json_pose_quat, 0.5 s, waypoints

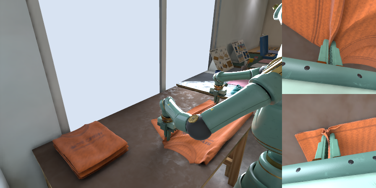R 478 -303 14, 1 -1 -100, -100 -1 -1, 7. L 479 303 15, 1 0 -100, -100 0 -1, 5. Base. Camera -24 945 632, 68 -62 -39, -69 -73 -5
{"right": {"position": [0.478, -0.303, 0.014], "rotation": [0.001, -0.712, 0.702, -0.007], "gripper": 0.007}, "left": {"position": [0.479, 0.303, 0.015], "rotation": [0.001, -0.709, 0.706, -0.004], "gripper": 0.005}, "base": [0.000, 0.000, 0.000]}

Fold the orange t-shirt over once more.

{"right": {"position": [0.476, -0.304, 0.011], "rotation": [-0.001, -0.712, 0.702, -0.005], "gripper": 0.005}, "left": {"position": [0.476, 0.304, 0.012], "gripper": 0.000}, "base": [0.000, 0.000, -0.001]}
